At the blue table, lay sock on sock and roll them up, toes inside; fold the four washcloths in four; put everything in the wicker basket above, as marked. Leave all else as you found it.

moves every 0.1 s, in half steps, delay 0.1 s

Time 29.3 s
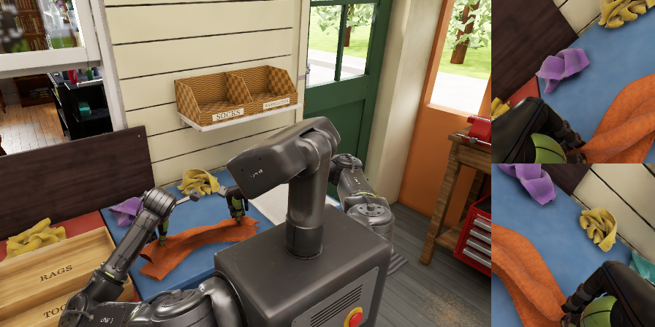C527 R490661478501600500446501584000t514539625i521552626m505551626r488547622l472549609e575624481 L435662450500600500554500416000t515464625i522450626m503450626r487452622l473451609e412654376

R488476515501500502500 L488476515e484462505
R487484520 L486482519e493474507
R482492528 L482490528e500486512
R478498536 L479498535e504492514
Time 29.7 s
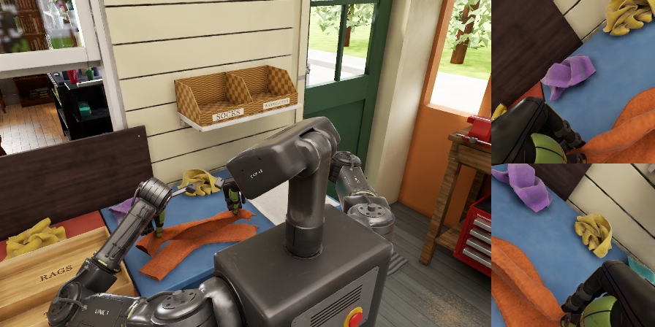C527 R487657482500600500446500584000t514539625i521552626m505551626r488547622l472549609e574622482 L432658454499600500554500416000t515464625i522450626m503450626r487452622l473451609e409647377

R476500537 L478500536
R480502532 L480500532
R487508518 L487508518
R498516504 L498516504
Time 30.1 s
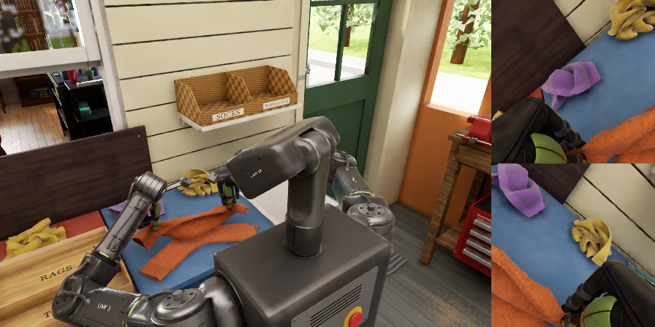C527 R482658490500600500446500584000t514539625i521552626m505551626r488547622l472549609e570622482 L428659462500600500554500416000t515464625i522450626m503450626r487452622l473451609e410645380

R503528493 L501528494
R507536488 L505538490
R509536485 L509538485
R511530481 L511530484
